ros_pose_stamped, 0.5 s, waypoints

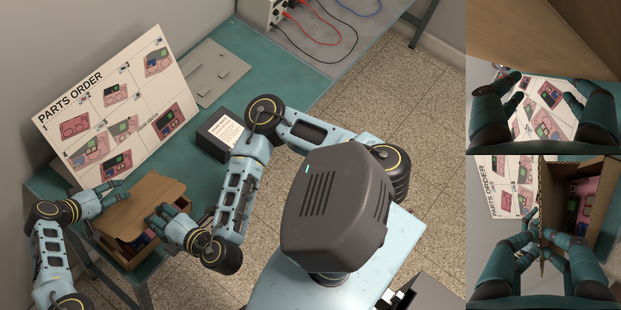R 422 20 180, 87 -1 -49, -49 0 -87, 0, tips 18 -9 130, 19 4 129, -19 4 130, -19 -9 131. L 577 29 92, 0 -77 -64, 44 57 -69, 66, tips 18 41 131, 19 -41 131, -19 -41 131, -19 41 131. Base. Camera 43 306 1247, 28 -43 -86, -77 -64 6
right_pose: {position: {x: 0.4216, y: 0.0203, z: 0.1803}, orientation: {x: -0.607, y: 0.611, z: -0.362, w: 0.355}}
right_gripper: {position: 0.0000}
right_thumb: {thumb_x: 0.0184, thumb_y: -0.0092, thumb_z: 0.1302}
right_index: {index_x: 0.0186, index_y: 0.0040, index_z: 0.1293}
right_middle: {middle_x: -0.0186, middle_y: 0.0036, middle_z: 0.1299}
right_ring: {ring_x: -0.0186, ring_y: -0.0095, ring_z: 0.1306}
left_pose: {position: {x: 0.5775, y: 0.0285, z: 0.0920}, orientation: {x: 0.208, y: 0.882, z: -0.412, w: 0.094}}
left_gripper: {position: 0.0659}
left_thumb: {thumb_x: 0.0183, thumb_y: 0.0414, thumb_z: 0.1307}
left_index: {index_x: 0.0186, index_y: -0.0407, index_z: 0.1312}
left_middle: {middle_x: -0.0186, middle_y: -0.0406, middle_z: 0.1311}
left_ring: {ring_x: -0.0186, ring_y: 0.0411, ring_z: 0.1310}
base: {forward: 0.0000, left: 0.0000, turn_left: 0.000}

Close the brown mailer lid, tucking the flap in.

right_pose: {position: {x: 0.4239, y: 0.0203, z: 0.1557}, orientation: {x: -0.482, y: 0.488, z: -0.519, w: 0.511}}
right_thumb: {thumb_x: 0.0184, thumb_y: 0.0059, thumb_z: 0.1229}
right_index: {index_x: 0.0186, index_y: -0.0131, index_z: 0.1202}
right_middle: {middle_x: -0.0186, middle_y: -0.0173, middle_z: 0.1173}
right_ring: {ring_x: -0.0186, ring_y: 0.0124, ring_z: 0.1194}
left_pose: {position: {x: 0.5766, y: 0.0283, z: 0.0917}, orientation: {x: 0.207, y: 0.882, z: -0.412, w: 0.094}}
left_gripper: {position: 0.0652}
left_thumb: {thumb_x: 0.0187, thumb_y: 0.0408, thumb_z: 0.1312}
left_index: {index_x: 0.0186, index_y: -0.0407, index_z: 0.1311}
left_middle: {middle_x: -0.0186, middle_y: -0.0410, middle_z: 0.1309}
left_ring: {ring_x: -0.0186, ring_y: 0.0407, ring_z: 0.1305}
base: {forward: 0.0001, left: 0.0000, turn_left: 0.000}
